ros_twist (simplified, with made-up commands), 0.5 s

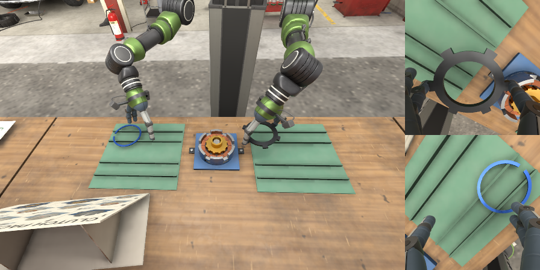R 491 -272 72, 24 -5 -97, -54 -83 -10, 123, tips 0 -71 145, 12 70 147, -12 69 147. L 455 155 84, 0 0 -100, 64 -77 0, 126, tips 0 66 147, 12 -91 138, -12 -73 145. Base. Camera 885 67 588, -60 -16 -78, -21 98 -4

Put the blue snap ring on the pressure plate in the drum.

right_twist: {linear: {x: -0.001, y: -0.107, z: -0.011}, angular: {x: 0.01, y: -0.10, z: -0.24}}
right_gripper: {position: 0.123}
right_thumb: {thumb_x: 0.000, thumb_y: 0.000, thumb_z: 0.000}
right_index: {index_x: 0.000, index_y: 0.000, index_z: 0.000}
right_middle: {middle_x: 0.000, middle_y: 0.000, middle_z: 0.000}
left_twist: {linear: {x: 0.054, y: -0.174, z: 0.000}, angular: {x: 0.00, y: 0.00, z: -0.70}}
left_gripper: {position: 0.116}
left_thumb: {thumb_x: 0.000, thumb_y: 0.000, thumb_z: 0.000}
left_index: {index_x: 0.000, index_y: 0.000, index_z: 0.000}
left_middle: {middle_x: 0.000, middle_y: 0.000, middle_z: 0.000}
cmd_vel: {linear: {x: 0.000, y: 0.000}, angular: {z: 0.000}}
